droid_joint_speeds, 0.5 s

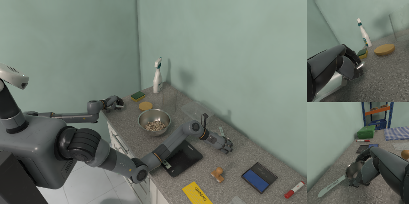R joints 10 31 37 75 -30 -66 119, 416 -812 67, 52 -53 -66, -69 -72 3, 67, tips 17 4 124, 27 83 125, 6 91 125, -16 84 121. L joints 49 21 -69 85 -11 -46 90, 642 -145 50, 41 -35 -84, -85 19 -49, 16, tips 18 -29 123, 25 -63 124, 6 -61 124, -14 -58 121. Torso joints 691. Camera -339 -554 874, 78 14 -61, 17 -98 0

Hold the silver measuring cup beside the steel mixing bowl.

[-0.04, 0.05, 0.11, 0.52, 0.30, -0.27, -0.51, 0.46, 0.002, 0.003, -0.001, 0.000, 0.000, 0.000, 0.000, -0.007, -0.002, 0.000, -0.007, 0.000, 0.37, 0.19, 0.00, 0.25, 0.90, 0.15, -0.42, 0.99, 0.000, 0.000, 0.000, 0.000, 0.000, 0.000, 0.000, 0.000, 0.000, 0.000, 0.000, 0.000, -0.001]
